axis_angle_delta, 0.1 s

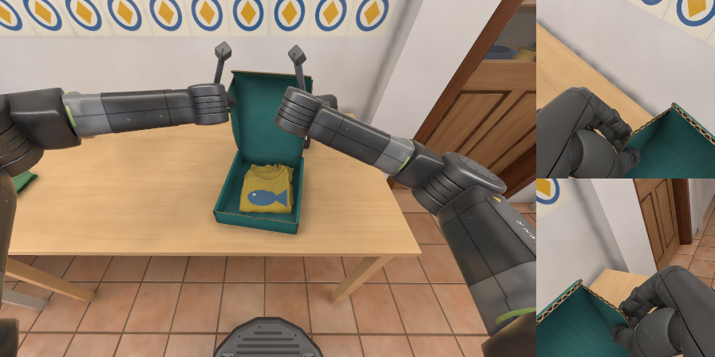R 627 -115 268, 79 20 -58, 24 -97 0, 0, tips 17 40 124, 21 56 126, 4 53 125, -13 54 120, -28 51 109. L 664 108 268, 68 -45 -57, -55 -84 0, 0, tips 16 -38 124, 20 -54 125, 4 -51 124, -12 -50 121, -28 -50 109. Base. Head 0 46. Camera 96 0 574, 66 0 -75, 0 -100 0

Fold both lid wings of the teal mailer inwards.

right position: -0.1 0.8 -0.3; rotation: -0.01 0.00 1.00 2.1; gripper: 0.1; thumb: 0.0 -0.1 0.0; index: 0.0 0.1 0.0; middle: 0.0 0.1 0.0; ring: 0.0 0.1 0.0; little: 0.0 0.1 0.0
left position: -0.4 -0.9 -0.3; rotation: 0.13 0.30 -0.95 1.9; gripper: 0.1; thumb: 0.0 0.1 0.0; index: 0.0 -0.1 0.0; middle: 0.0 -0.1 0.0; ring: 0.0 -0.2 0.0; little: 0.0 -0.1 0.0
base: 0.0 0.0 0.0
